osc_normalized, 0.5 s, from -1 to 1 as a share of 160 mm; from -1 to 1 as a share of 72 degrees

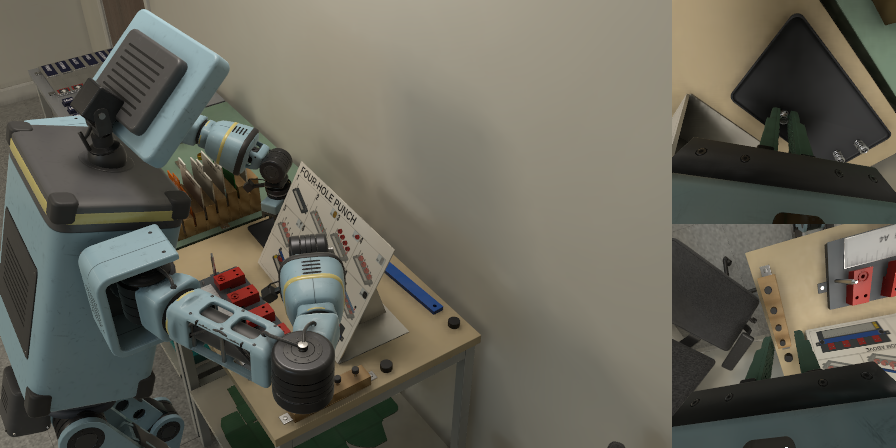R 338 -297 182, 0 0 -100, 1 100 0, 30. L 537 233 24, 0 0 -100, 87 50 0, 13. Base. Camera -168 -1279 1280, 40 69 -60, 85 -53 -4

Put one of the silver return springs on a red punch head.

[0.000, 0.000, 0.000, 0.000, 0.000, 0.000, 0.46, 0.001, -0.004, 0.544, 0.000, 0.000, 0.000, 1.00, 0.000, 0.000, 0.000]
